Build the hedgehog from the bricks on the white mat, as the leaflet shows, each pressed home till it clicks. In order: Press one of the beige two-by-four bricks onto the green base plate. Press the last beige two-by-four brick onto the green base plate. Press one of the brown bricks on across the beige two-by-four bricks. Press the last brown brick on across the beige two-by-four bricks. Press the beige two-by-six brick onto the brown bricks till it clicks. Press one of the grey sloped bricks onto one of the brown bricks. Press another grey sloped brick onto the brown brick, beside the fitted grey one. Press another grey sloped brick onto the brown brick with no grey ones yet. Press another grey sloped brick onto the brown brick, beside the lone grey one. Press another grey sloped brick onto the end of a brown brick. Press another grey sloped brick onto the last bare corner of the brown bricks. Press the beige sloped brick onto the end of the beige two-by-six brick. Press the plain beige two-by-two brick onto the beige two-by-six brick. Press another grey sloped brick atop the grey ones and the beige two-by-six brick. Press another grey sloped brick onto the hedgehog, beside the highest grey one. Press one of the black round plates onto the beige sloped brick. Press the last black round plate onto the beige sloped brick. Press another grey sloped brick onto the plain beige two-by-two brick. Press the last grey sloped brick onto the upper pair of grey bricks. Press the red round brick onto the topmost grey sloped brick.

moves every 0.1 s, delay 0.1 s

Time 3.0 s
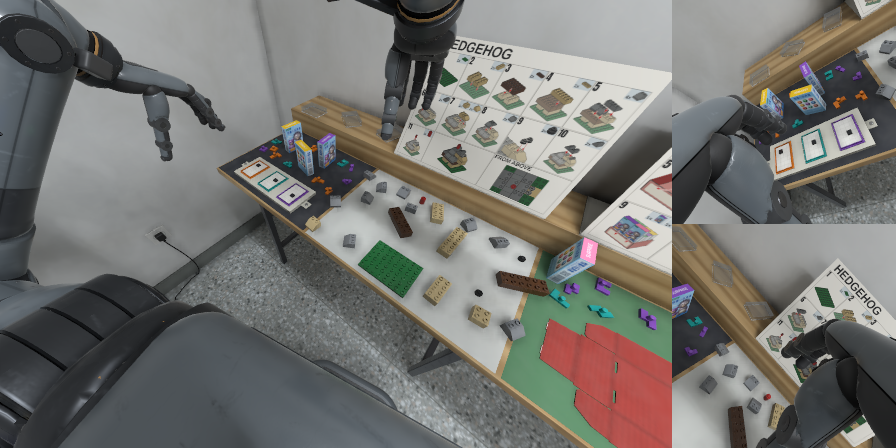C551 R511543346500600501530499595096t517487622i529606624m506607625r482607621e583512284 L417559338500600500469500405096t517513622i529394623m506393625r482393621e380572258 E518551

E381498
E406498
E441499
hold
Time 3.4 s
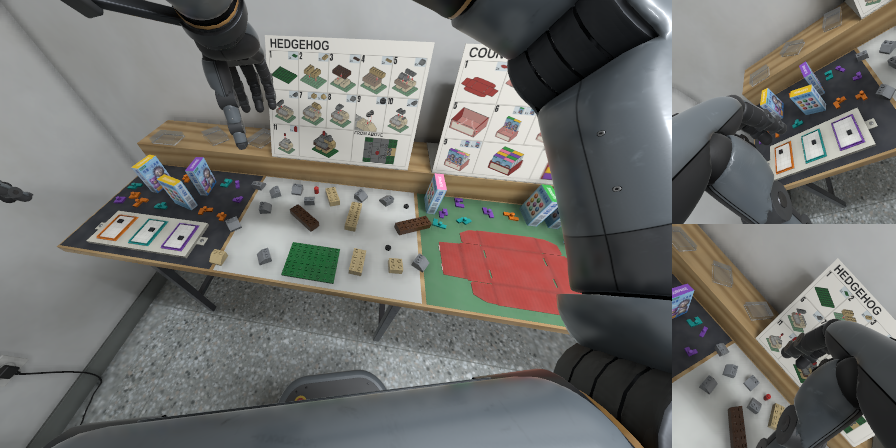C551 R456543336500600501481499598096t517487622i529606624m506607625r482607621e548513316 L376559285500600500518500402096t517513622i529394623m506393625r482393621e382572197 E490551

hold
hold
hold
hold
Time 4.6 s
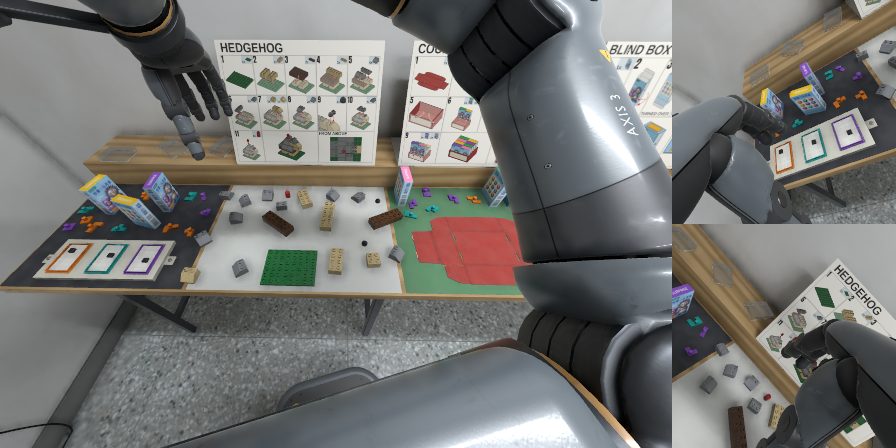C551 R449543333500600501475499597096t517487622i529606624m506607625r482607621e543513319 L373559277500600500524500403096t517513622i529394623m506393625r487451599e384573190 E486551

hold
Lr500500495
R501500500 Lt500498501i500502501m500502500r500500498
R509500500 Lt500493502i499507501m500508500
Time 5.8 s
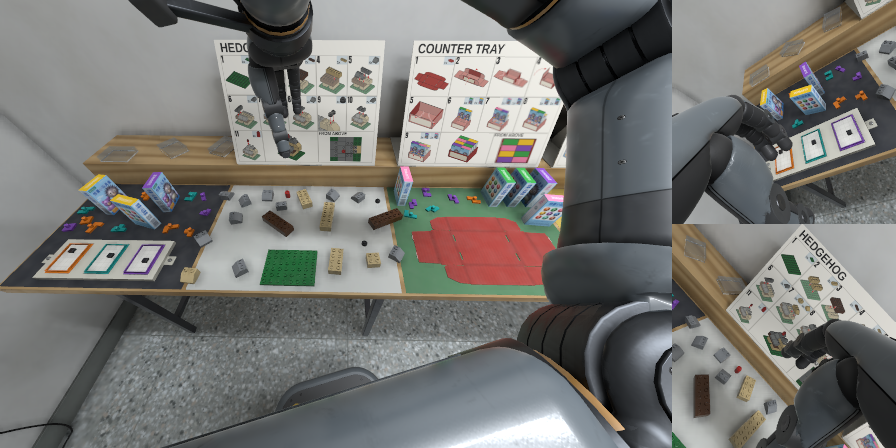C551 R485543335499600501475499597096t517487622i529606623m506607625r482607621e582518314 L373559277500600500524500403055t517489624i527418625m506417625r487460567e384573190 E486551

R560500503 Lt500501500i500501500m500501500
R560500503 Lt500495500i500503500m500502500r500500499
R560501502 Lt499500500i500501500m500501500r500499500
R560501502499500499500 Lt500498500i500502500m500502500
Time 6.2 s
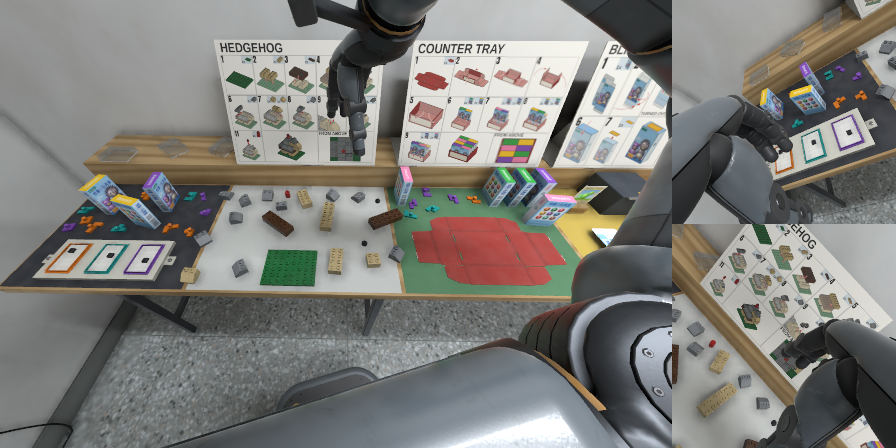C551 R512543337499600501475499597096t517487622i529606623m506607625r482607621e605522296 L373559277500600500524500403050t517487624i526421625m506420625r487460566e384573190 E486551

R560501503 Li500499500m500500499r500500501
R559501503 Lm500499500
R559501503 Lm500499500
R559501503e509498436
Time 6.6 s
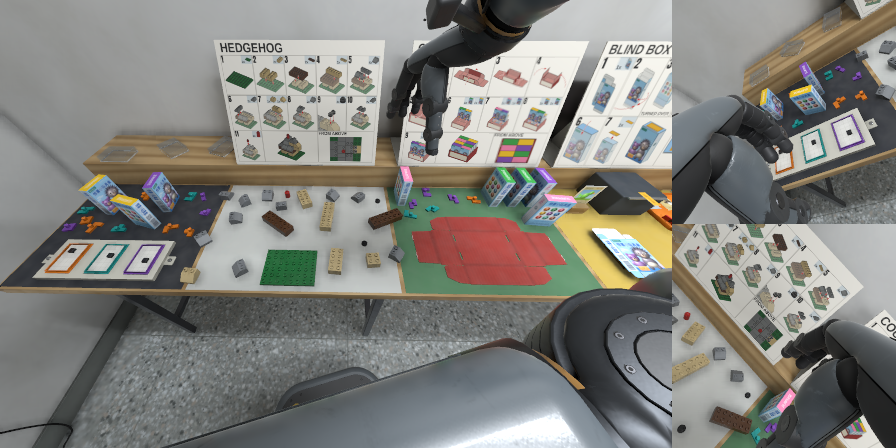C551 R538544338500600500475499597096t517487622i529606623m506607625r482607621e618521266 L373559277500600500524500403049t517486624i527421625m506420624r487460567e384572190 E486551

R559502503e504503446
R554503503
R547505503
R535507502
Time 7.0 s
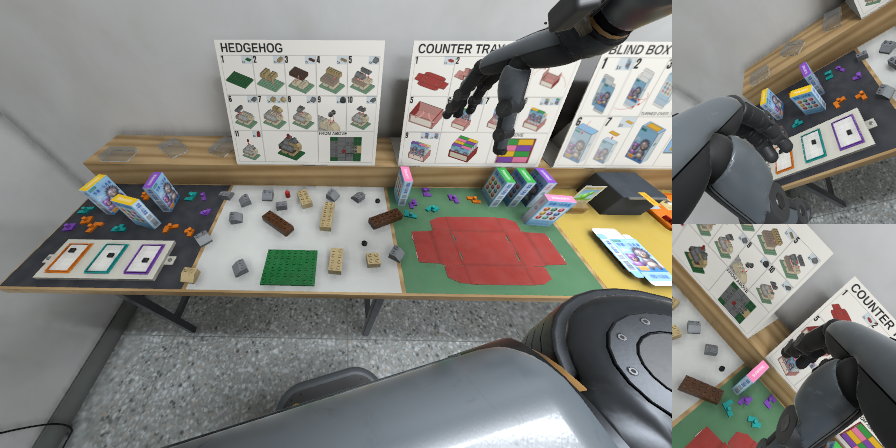C551 R562545340500600501475499597096t517487622i529606623m506607625r482607621e619522246 L373559277500600500524500403049t517486624i527420625m506420624r487460567e384572190 E486551

R523507502e504514494
R511505501e506516503
R503502501500499500500
hold
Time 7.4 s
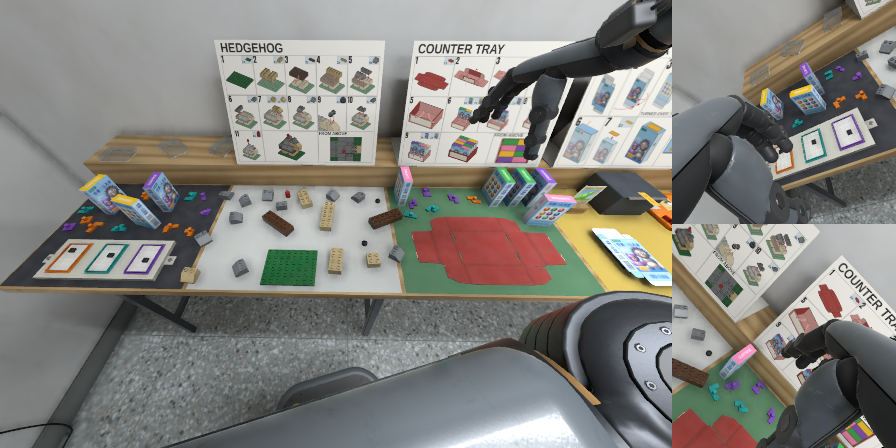C551 R571548340500600500475499597096t517487622i529606623m506607625r482607621e620526244 L373559277500600500524500403049t517486624i527420625m506420624r487460567e384573190 E486551

hold
hold
hold
hold
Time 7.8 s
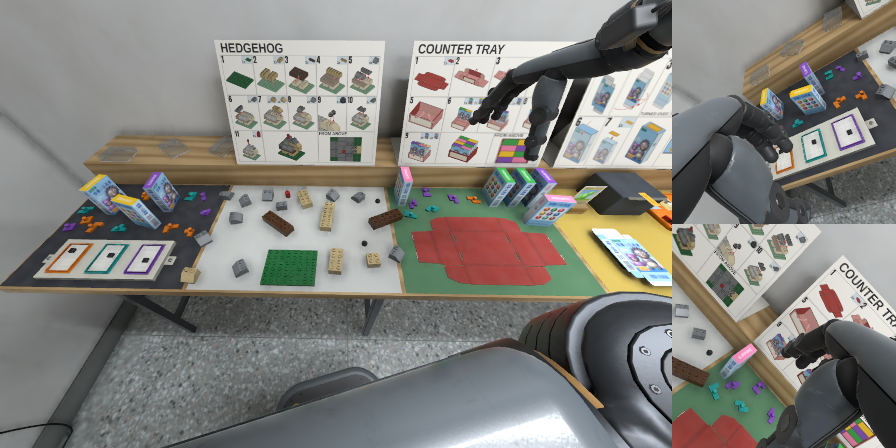C551 R571548340500600500474500597096t517487622i529606623m506607625r482607621e620526244 L373559277500600500524500403049t517486624i527420625m506420624r487460567e384573190 E486551

L500501502500501499500
L499504505501502498500e500505503
L497507509502503496500e499508509
L497509514503504494500e499512512
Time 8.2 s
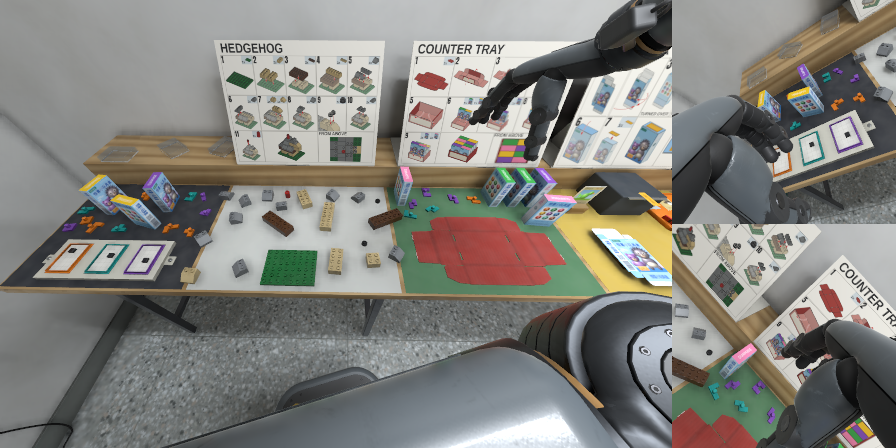C551 R571548340500600500474500597096t517487622i529606623m506607625r482607621e620526244 L373560279503600501522500402049t517486624i527420625m506420624r487460567e384574192 E486551

L498513519503506493500e499514516
L499516524504507492500e499516519
L501518530505509491500e499518524
L505520536505510490500e500519529
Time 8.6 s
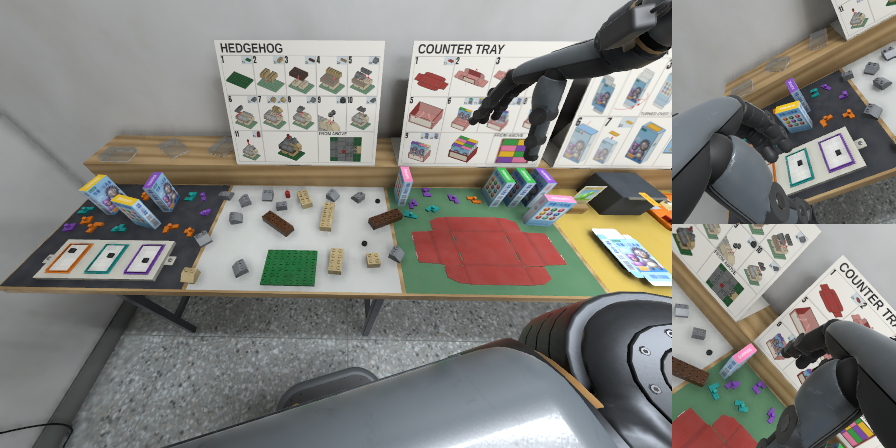C551 R571548340500600500474500597096t517487622i529606623m506607625r482607621e620526244 L373567290516599506511504401049t517486624i527420625m506420624r487460567e383581200 E486551

L510522542505512490500e501519534
L517524548505514490500e502519539
L525524554505515490500e503517543
L533522559506517491500e505514547
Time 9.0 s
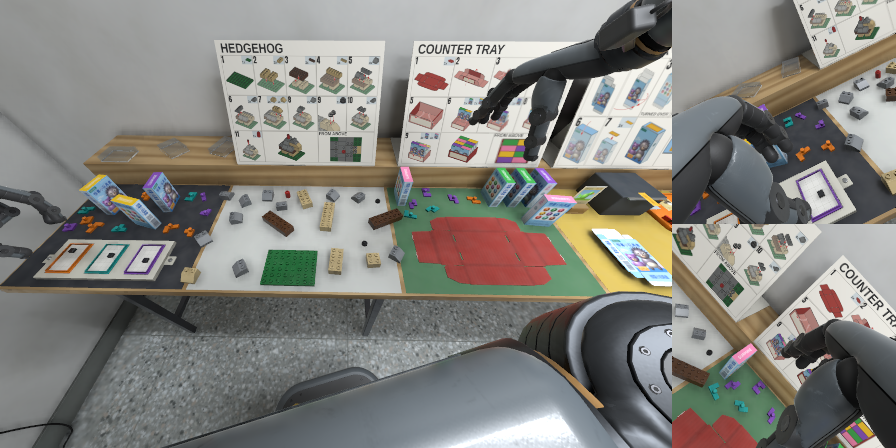C551 R571548340500600500474500597096t517487622i529606623m506607625r482607621e620526244 L381577311533594507491510401049t517486624i527420625m506420624r487460567e383588217 E486551

L542520562506518492500e507511551
L551519563505519494500e509507554
L560516562505520496500e512502555
L567513560505520498500e514496555
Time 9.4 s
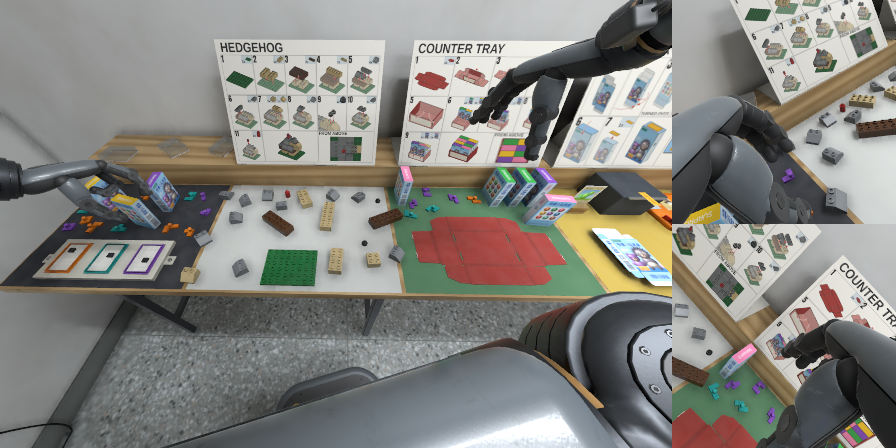C551 R571547340500600500474500597096t517487622i529606623m506607625r482607621e620526244 L403584338543590502464519409049t517486624i527420625m506420624r487460567e387591241 E486551

L572511555505520501500e517492554
L574510548505519504500e518488551
L574508541505519506500e520484548
L571507535505518507500e521480545
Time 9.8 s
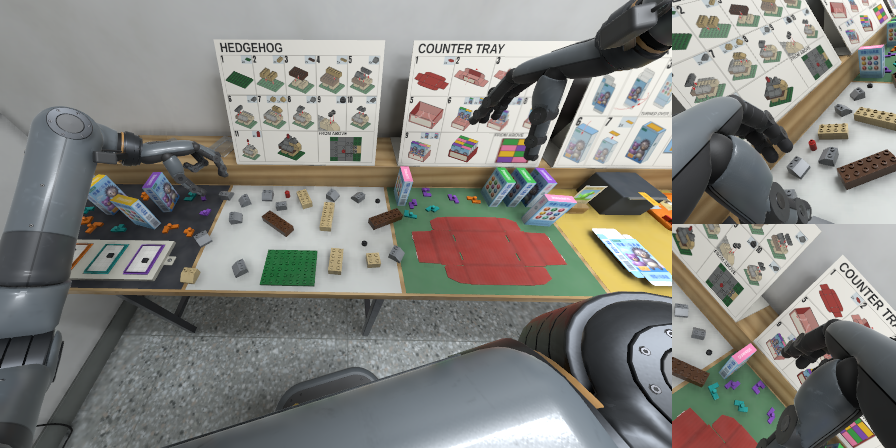C551 R571548340500600500474500597096t517487622i529606623m506607625r482607621e620526244 L430588357540592495440521423049t517486624i527420625m506420624r487460567e392587258 E486551

L567507529505516509500e521477540
L560507523505515510500e521476535
L552507519505514511500e521476530
L543507516505512511500e521478526
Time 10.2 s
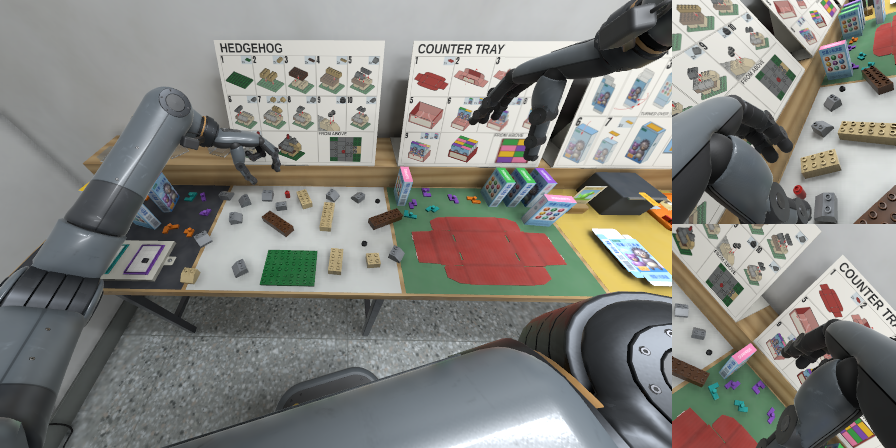C551 R571548340500600500474500597096t517487622i529606623m506607625r482607621e620526244 L457592369524597492420515442049t517486624i527420625m506420624r487460567e402577277 E486551

L535506513506510511500e518479521
L528504510506508510500e515482516
L521503508505506509500e513483514
L515502506503505507500e511486510
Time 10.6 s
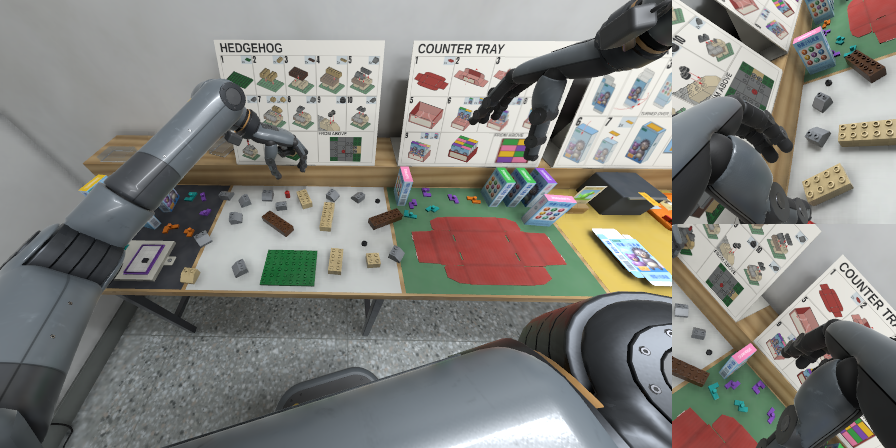C551 R571548340500600500474500597096t517487622i529606623m506607625r482607621e620526244 L472595375506600497410504456049t517486624i527420625m506420624r487460567e411566288 E486551

L510501505503504505500e508490507
L506501503502502503500e505494505
L502501501501501502500
hold
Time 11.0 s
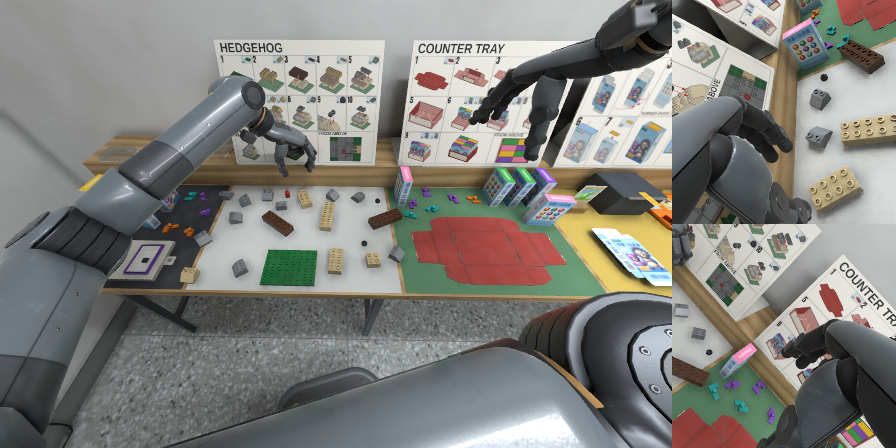C551 R571548340500600500474500597096t517487622i529606623m506607625r482607621e620526244 L475596377500600500408500460049t517486624i527420625m506420624r487460567e414563291 E486551

hold
L500507500
L500515500
L500518499
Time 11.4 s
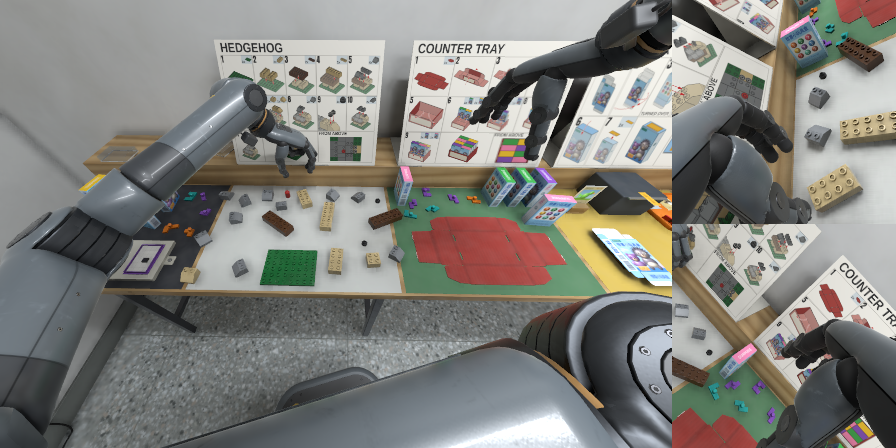C551 R571548340500600500474500597096t517487622i529606623m506607625r482607621e620526244 L475598377500600500408500460049t517486624i527420625m506420624r487460567e414563291 E486551

L500516499
L500509500
hold
hold
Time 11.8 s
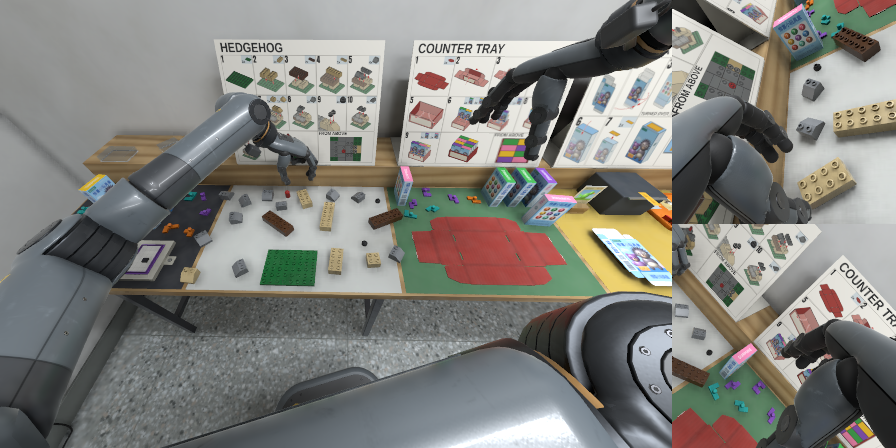C551 R571548340500600500474500597096t517487622i529606623m506607625r482607621e620526244 L475603377500600500408500460049t517486624i527420625m506420624r487460567e414566290 E486551

hold
L503506496500501499500
L506513494500502499500
L506521495
L504524497
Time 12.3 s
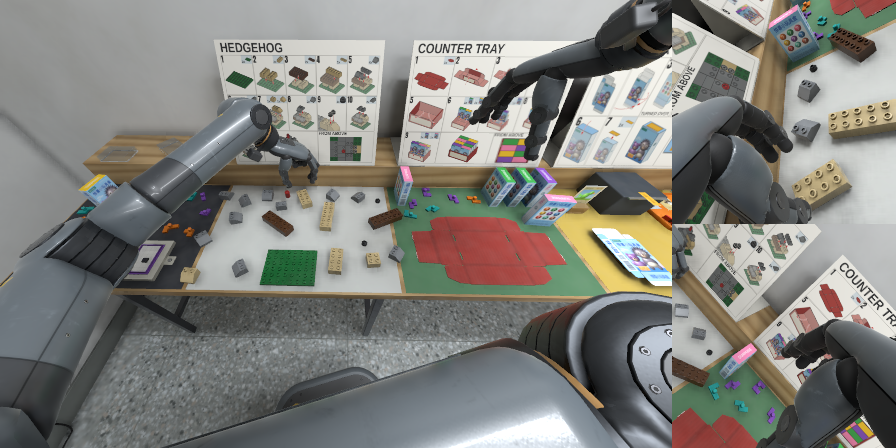C551 R571548340500600500474500597096t517487622i529606623m506607625r482607621e620526244 L477606375501600500408501461049t517486624i527420625m506420624r487460567e414568289 E486551

L502523498
L500519499
L500515499
L500512500
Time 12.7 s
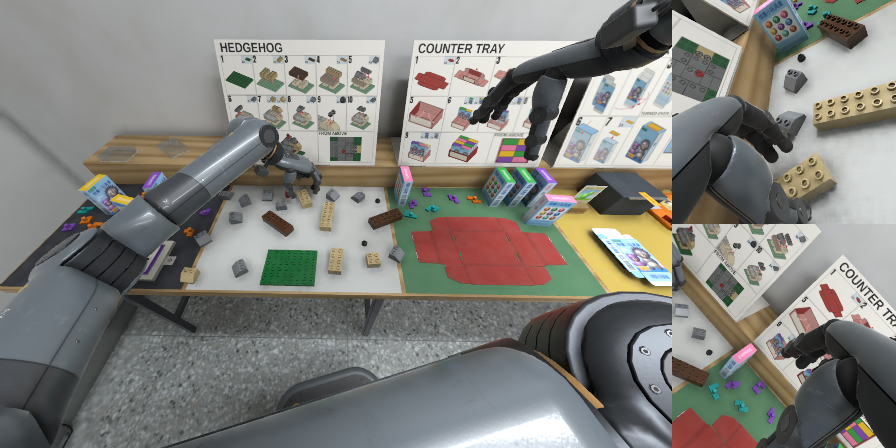C551 R571548340500600500474500597096t517487622i529606623m506607625r482607621e620526244 L478615374501600500408501462049t517486624i527420625m506420624r487460567e415572288 E486551

L500511500
L500510500
L500509500
L500508500
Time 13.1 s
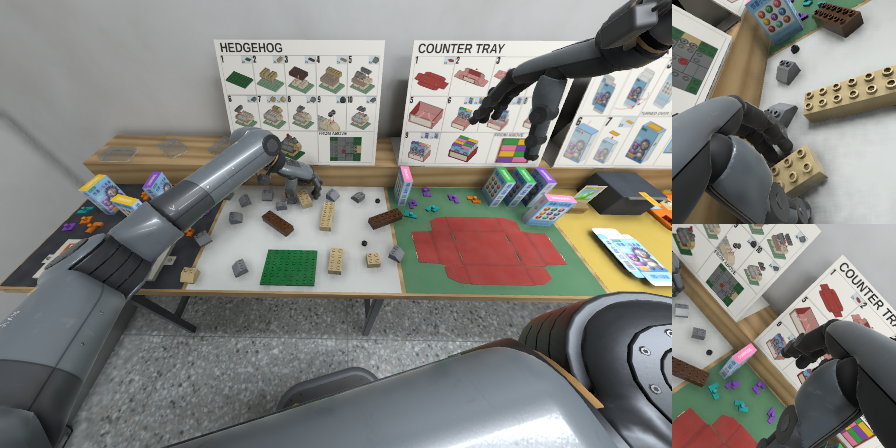C551 R571548340500600500474500597096t517487622i529606623m506607625r482607621e620526244 L478620375501600500408501462050t517487624i527420625m506420624r487460567e416575288 E486551

L499508499
Lt500499500
hold
Lt500498500
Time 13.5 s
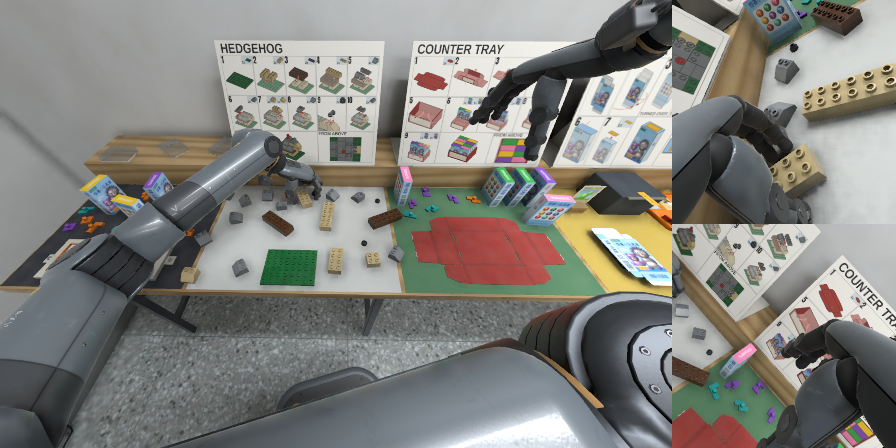C551 R571548340500600500474499597096t517487622i529606623m506607625r482607621e620526245 L478621375500600500408500462050t517487624i527420625m506420624r487460567e416575288 E486551

hold
L498504499
L497500498m500501500
L497496498i500501500
L497493498t501500500
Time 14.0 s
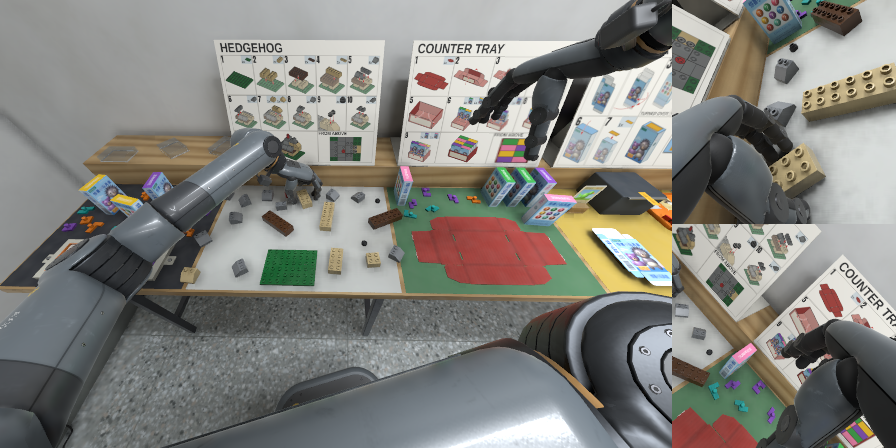C551 R571548340500600500474500597096t517487622i529606623m506607625r482607621e620526244 L477620374500600500408500462048t516485624i527420625m506420624r487460567e415575287 E486551

L499494498
Lt500501500
hold
hold
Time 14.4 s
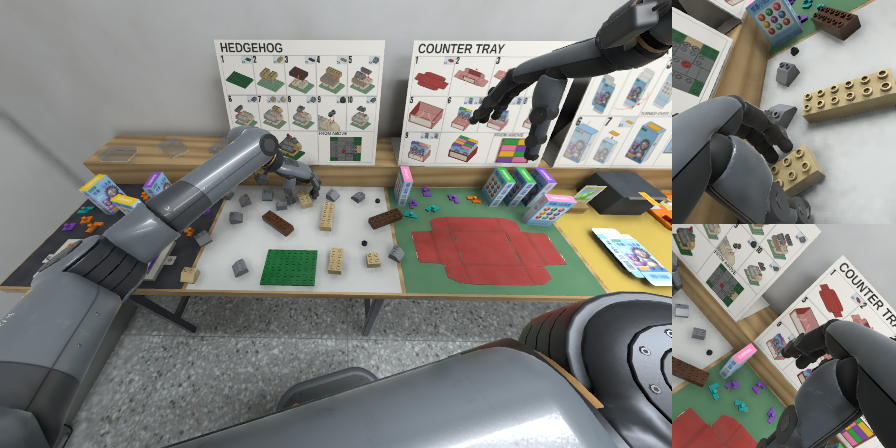C551 R571547340500600500474500597096t517487622i529606623m506607625r482607621e620526244 L477619374501600500408501462048t517485624i527421625m506421624r487460567e414574287 E486551

Lt500495500i500505500m500505500
hold
Li500505500m500505500
Lt500496500i500505500m500505500
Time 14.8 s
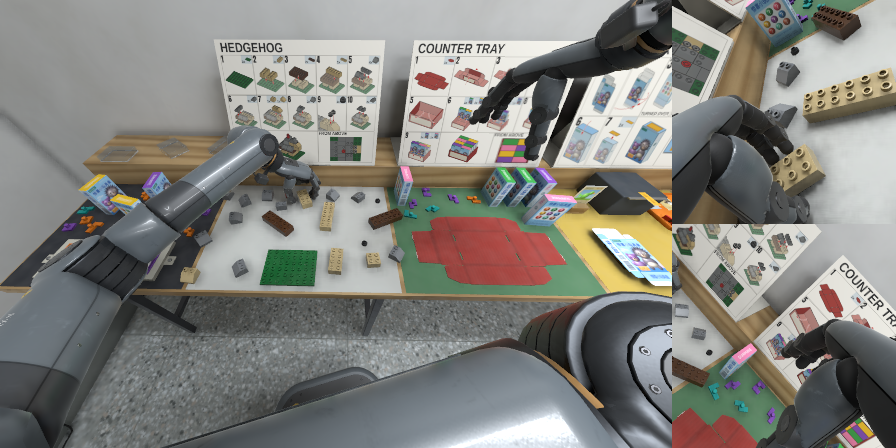C551 R571548340500600500474500597096t517487622i529606623m506607625r482607621e620526244 L477619374501600500408501462041t517482624i526424625m506424624r487460567e414574287 E486551

Lt500496500i500505500m500505500
Lt500496500i500505500m500505500
Lt500496500i499505500m500505500
Lt500496500i499505500m500505500
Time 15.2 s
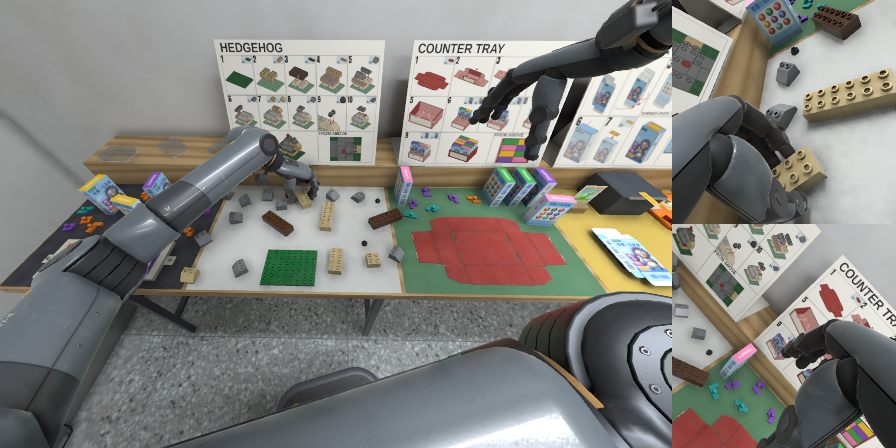C551 R571548340500600500474500597096t517487622i529606623m506607625r482607621e620526244 L477619374501600500408501462030t517478624i526430625m506431624r487460567e414574287 E486551

Lt500500499i500501500m500502500
Lt500493499i500503499m500502499r500500499
Lt501485497i500506498m500505498r500500497
Lt502480495i499509498m500508497
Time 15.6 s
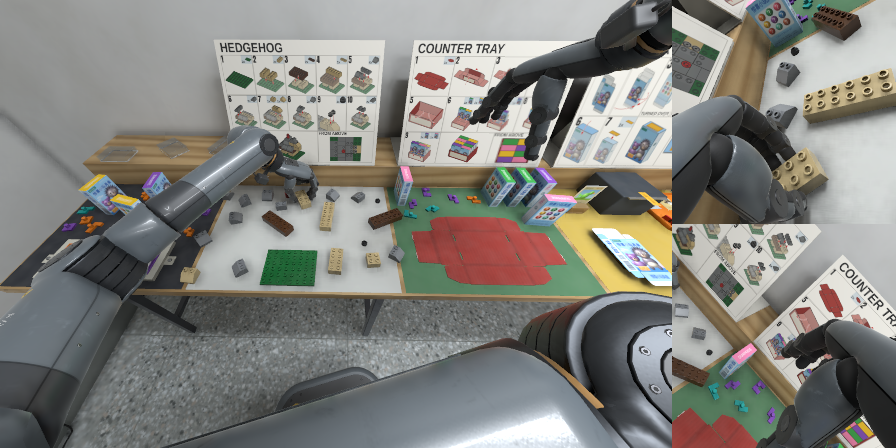C551 R571548340500600500474500597096t517487622i529606623m506607625r482607621e620526244 L477619374501600500408501462029t517478624i525432625m506432625r487460567e414574287 E486551

L500495500i499509498r500500497
L500488500t502481495i499510497m500510496r500500497e497491502
L499482495500501500500i499511497r500500497e492490500
L497479485r500500497e486495495
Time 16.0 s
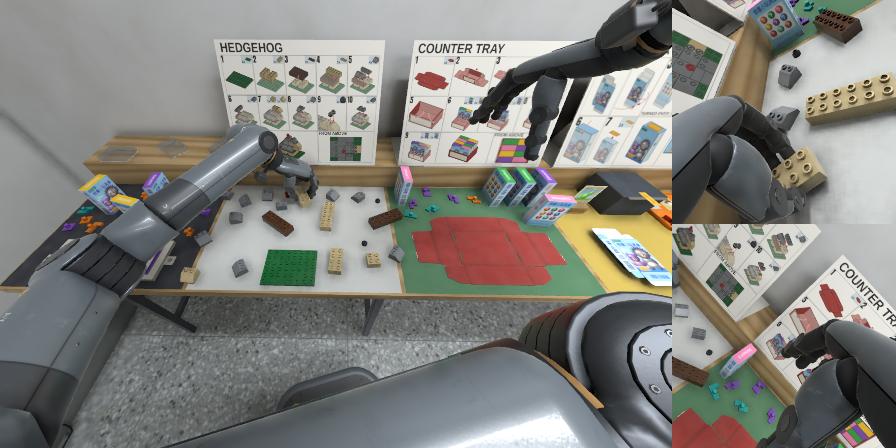C551 R571548340500600500474500597096t517487622i529606623m506607625r482607621e620526244 L477616374501600500408501462026t517475623i525432625m506432625r487460563e413573287 E486551

L494481472500504500500e478500487
L491487458500507500500m500509497r500500497e471504479
L489494447499510500500e467505473
L489497441499513500500
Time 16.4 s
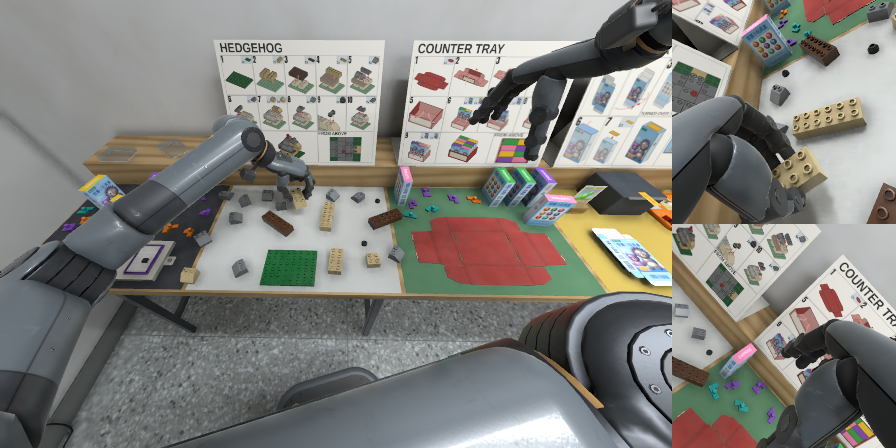C551 R571548340500600500474500597096t517487622i529606623m506607625r482607621e620526244 L474608359501600501405501469026t517475623i525432625m506433624r487460559e400573278 E486551

L488500438499514501500r500499498
L488502436499514501500
L489505440498514500500
L490508447498513500500r500499499
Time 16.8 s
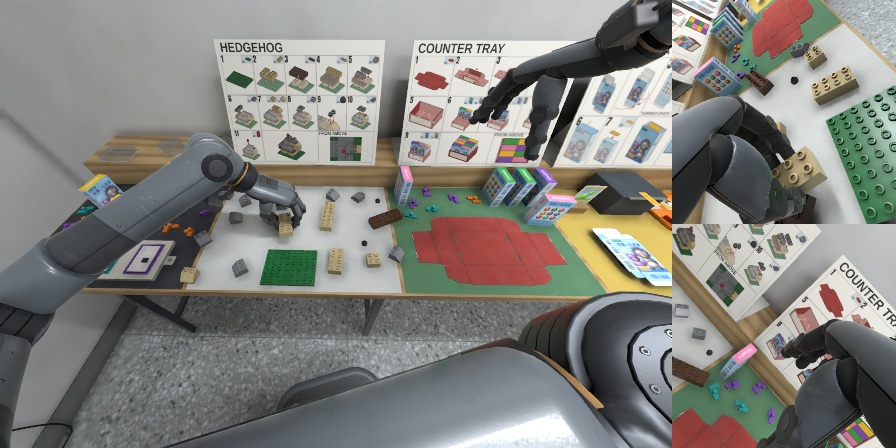C551 R571548340500600500474500597096t517487622i529606623m506607625r482607621e620526244 L469608332500600501401500489026t517475623i525432625m506433624r487459557e388574262 E486551

L492511459499510500500
L495514474499506500500
L498511486
L499506495499501500500
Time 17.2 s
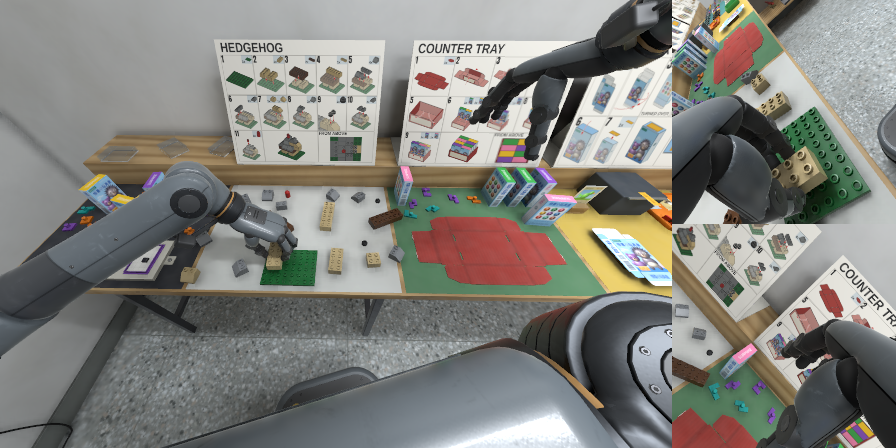C551 R571547340500600500474500597096t517487622i529606623m506607625r482607621e620526245 L466613317500600500400500501026t517475623i525432625m506433624r487458556e383575253 E486551

hold
L500500500
hold
L500501500499501500500
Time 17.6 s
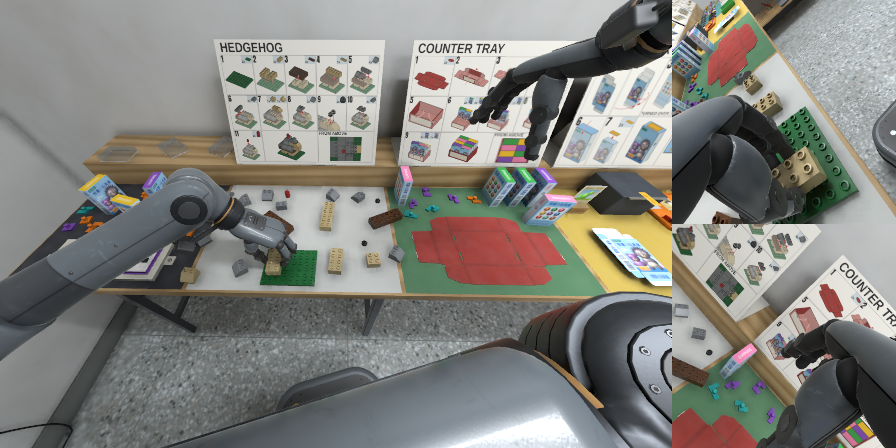C551 R571548340500600500474500597096t517487622i529606623m506607625r482607621e620526244 L466614316500600500400500501026t517475623i525432625m506433624r487458556e383576253 E486551

L500503499499504499500
L500504499500504498500
L500504500500502499500
L500504500
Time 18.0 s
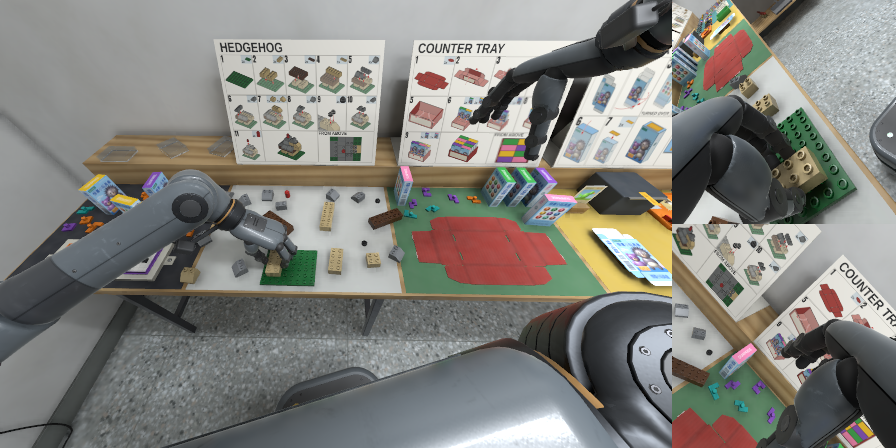C551 R571548340500600500474500597096t517487622i529606623m506607625r482607621e620526244 L466615316502600499400502506026t517475623i525432625m506433624r487458556e384577253 E486551

L499504500
L499503500
hold
hold
L500504500t503474492i499514496m500513495r500499500
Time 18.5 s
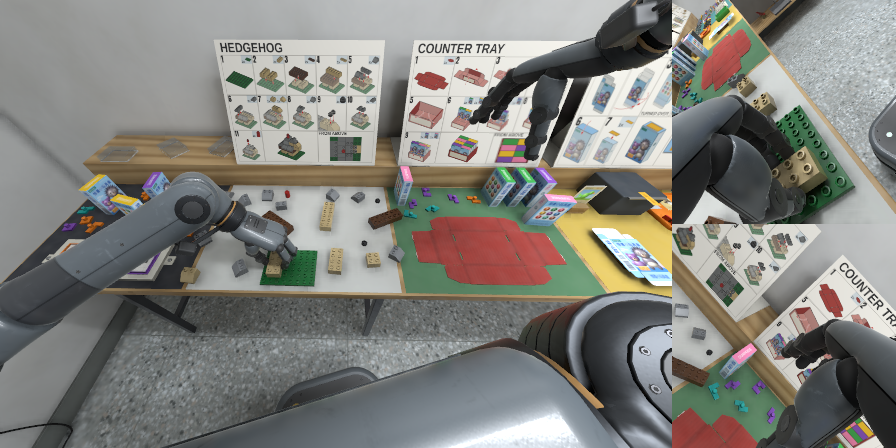C551 R571548340500600500474500597096t517487622i529606623m506607625r482607621e620526244 L466616316502600499400502506026t517475623i525432625m506433624r487458556e384577253 E486551

L500507500t503471490i499516495m500514494
L499509500
L499512500m500514495
L499514500t504471490
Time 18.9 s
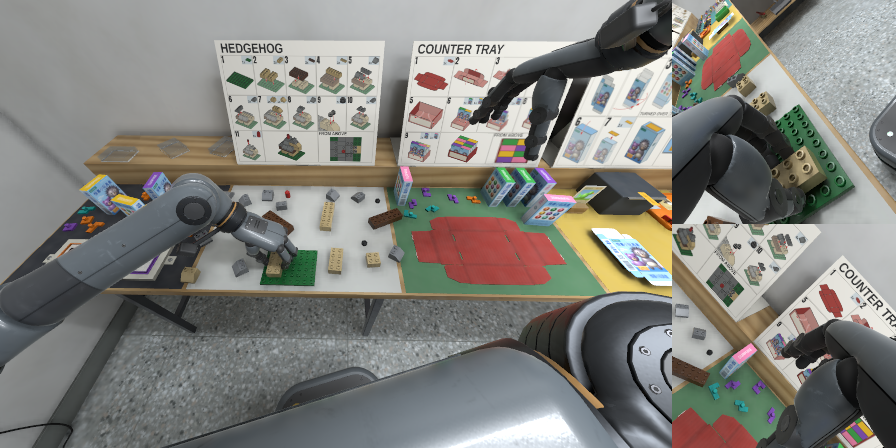C551 R571547340500600501474499597096t517487622i529606623m506607625r482607621e620526245 L466617316502600500400502506025t517475623i525433624m506433623r486457556e384577254 E486551

L499515500t503470490
L499514500
L499514500
hold
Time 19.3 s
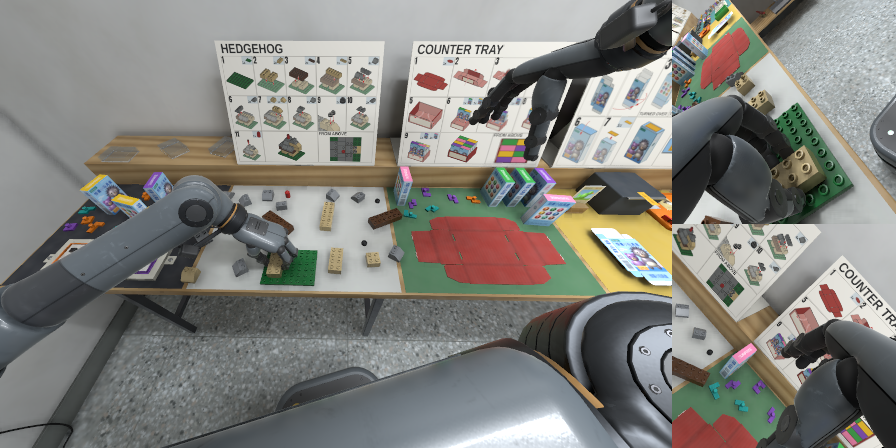C551 R571547340500600501474499597096t517487622i529606623m506607625r482607621e620526245 L466618317502600500400502506025t516475623i525433624m506434623r486457556e384578254 E486551

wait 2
L499507500t501484496i499508498m500507498
L499501500t500501500i500501500m500501500
L499500500i500499500m500499500
Lt500501500i500498500m500499500
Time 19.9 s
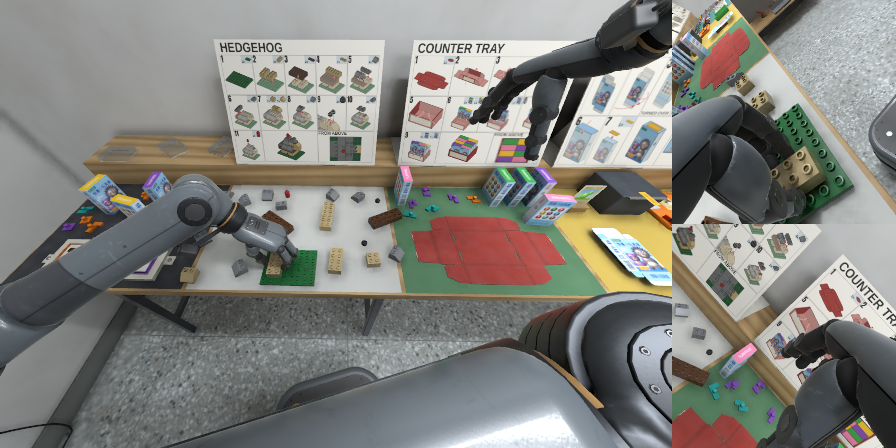C551 R571548340500600500474500597096t517487622i529606623m506607625r482607621e620526244 L466617316502600499400502506028t516477623i525433624m506433624r486457556e384577253 E486551

Lt500501500i500498500m500498500
L499500500t500502500i500498500m500498500
L500499500t500508500i501491500m500491500r500501504
L500497500t500512500i501486500m500485500r500501505
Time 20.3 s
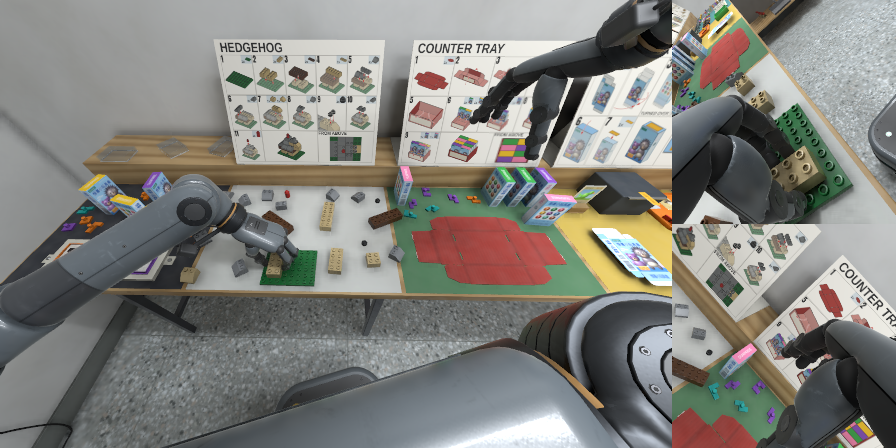C551 R571547340500600500474500597096t517487622i529606623m506607625r482607621e620526244 L466617316502600499400502506035t516480623i526428624m506429624r486457557e384577253 E486551

L500491500t500516500i502483500m500482500r500501505
L501485500500501500500t500517500i502482500m500482500r500501505e498491504
L508480501500505500500t500513500r500501505
L516479502500510500500m500493501r500501504
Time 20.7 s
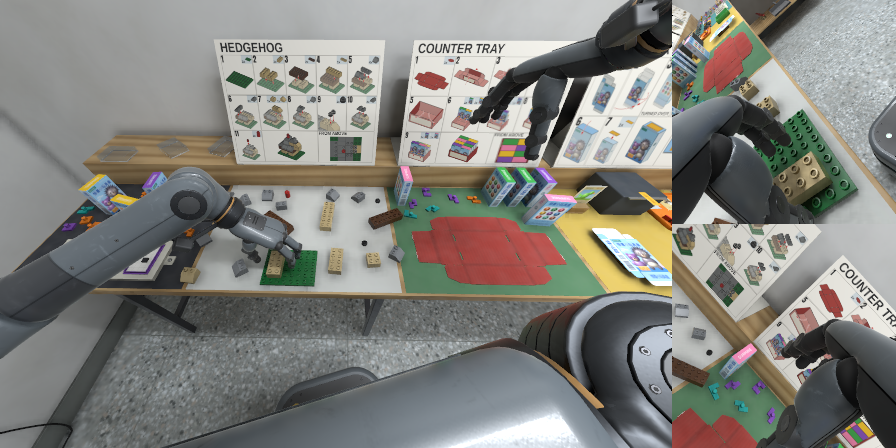C551 R571547340500600500474500597096t517487622i529606623m506607625r482607621e620526244 L466613316501600499400501507071t516497624i528409625m506409624r487459563e384575254 E486551

L523484503500521500500
L527491503500531500500
L530495503500536500500
L531497503500539500500
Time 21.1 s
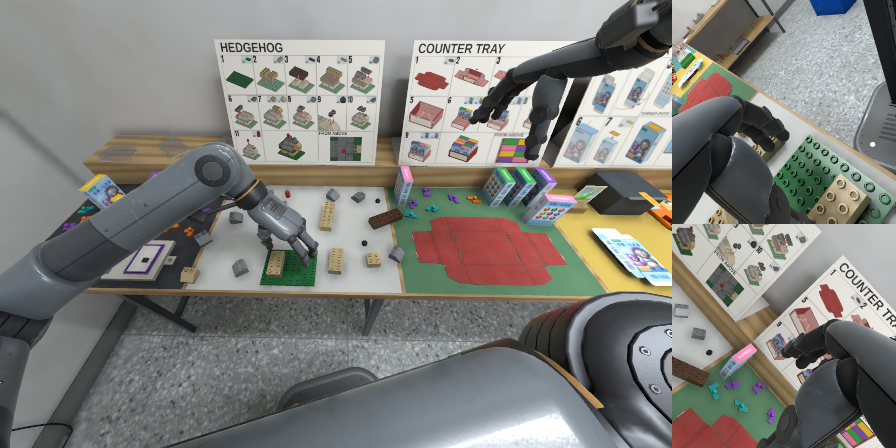C551 R571547340500600500474500597096t517487622i529606623m506607625r482607621e620526244 L478606317501600499413501549080t516502623i528405625m506405625r487460566e395574272 E486551

L531499503500541500500
L530500502500541500500e546488537
L530500502501540500500e544473535
L529500503501539500500e542458532
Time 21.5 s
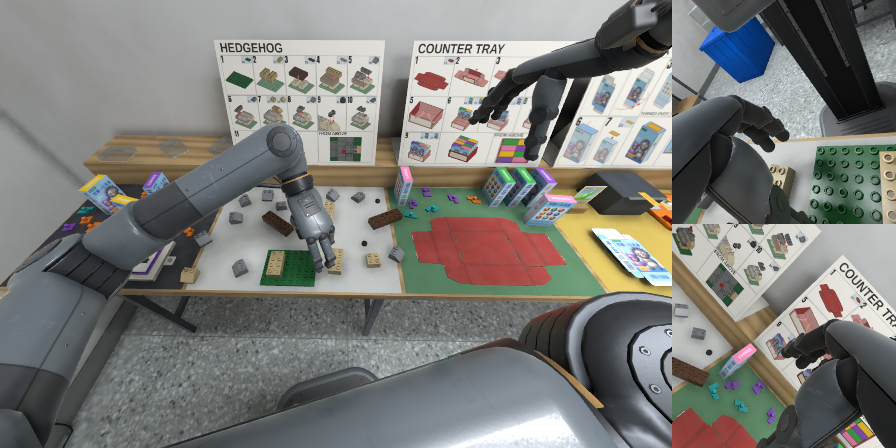C551 R571548340500600500474500597096t517487622i529606623m506607625r482607621e620526244 L491607318500600499458501591080t516502623i528405625m506405625r487460566e415568289 E486551

L526501503501536500500e542457526
L522503502501531500500e538465517
L517505501501522500500e529473510
L512506501501514499500e522484506
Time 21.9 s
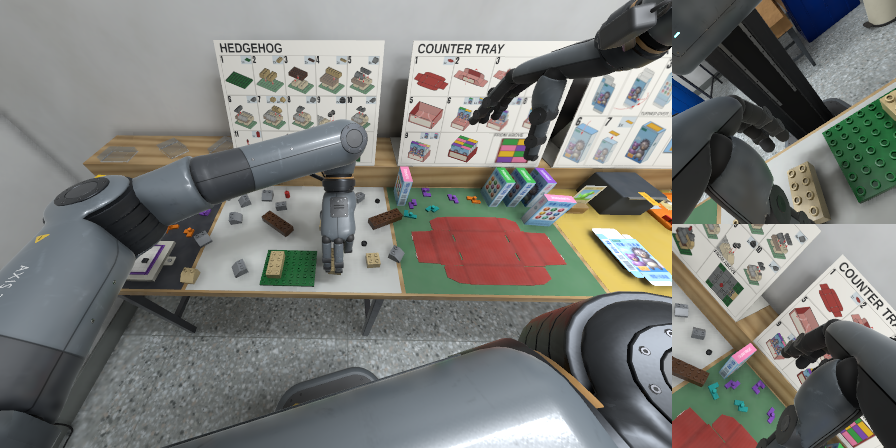C551 R571548340500600500474500597096t517487622i529606623m506607625r482607621e620526244 L501608319499600500503500600080t516502623i528405625m506405625r487459566e431553298 E486551

L506505501501507499500e510494502
Le503496501
L499500500500500500500
hold
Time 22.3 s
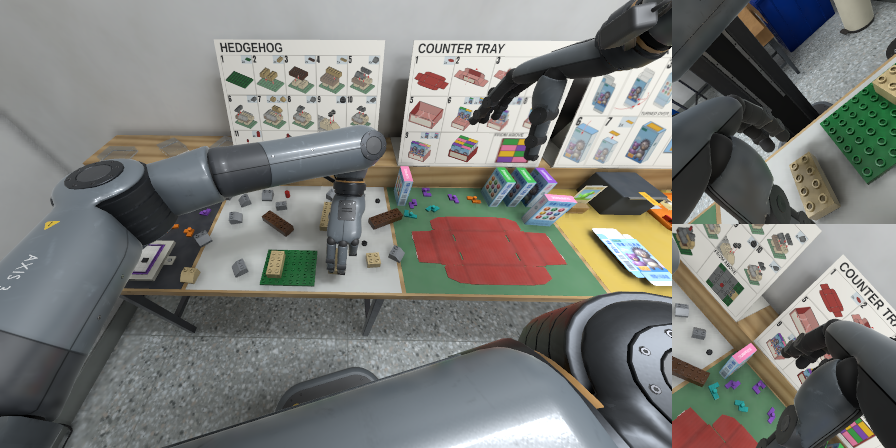C551 R571547340500600500474500597096t517487622i529606623m506607625r482607621e620526244 L502609320500600500509500600080t516502623i528405625m506405625r487459566e434550299 E486551

L499501500
L497510500500501500500
L495517500500502500500
L496519500
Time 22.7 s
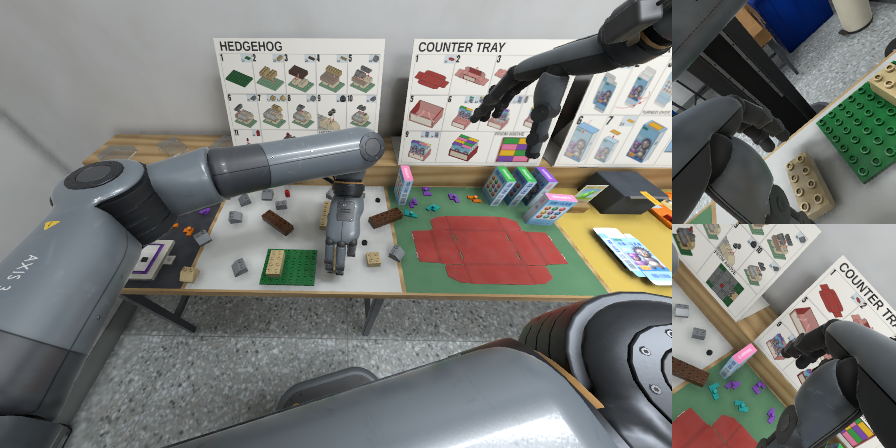C551 R571547340500600500474500597096t517487622i529606623m506607625r482607621e620526245 L501611320500600500510500599080t516502623i528405625m506405625r487459566e434550299 E486551

L498516500
L500511500
L500508500
hold
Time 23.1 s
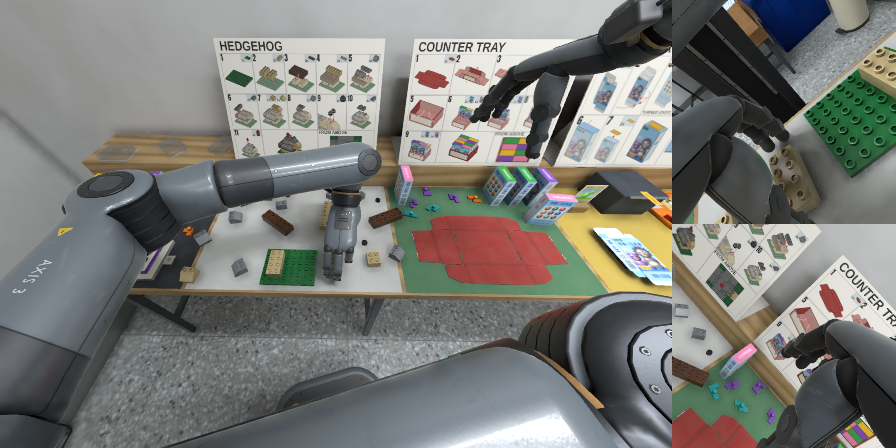C551 R571547340500600500474500597096t517487622i529606623m506607625r482607621e620526245 L501617320500600500511500599080t516502623i528405625m506405625r487459566e434554298 E486551

hold
hold
Lt501495500i499506500m500504499
hold
Lt500495500i499506500m500505500
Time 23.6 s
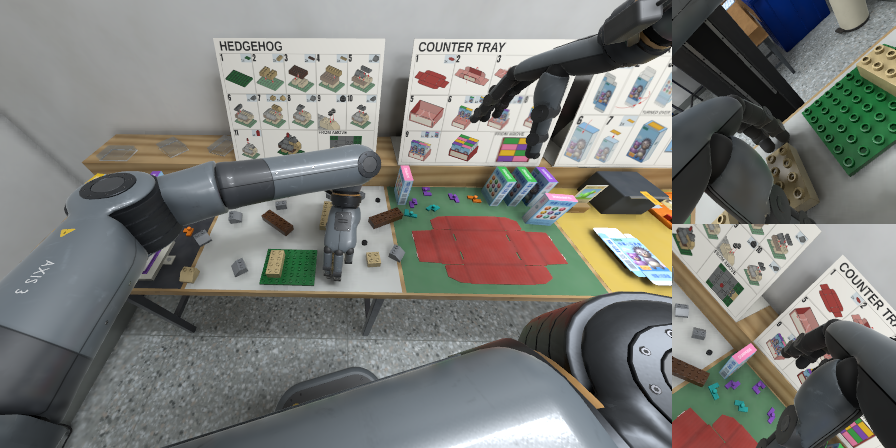C551 R571547340500600500474500597096t517487622i529606623m506607625r482607621e620526245 L501618320500600500511500599073t517498624i528410625m506408624r487459566e434555298 E486551

Lt500495500i499506500m500505500
Lt500495500i499506500m500505500
Lt500495500i499506500m500505500
Lt500495500i499505500m500505500
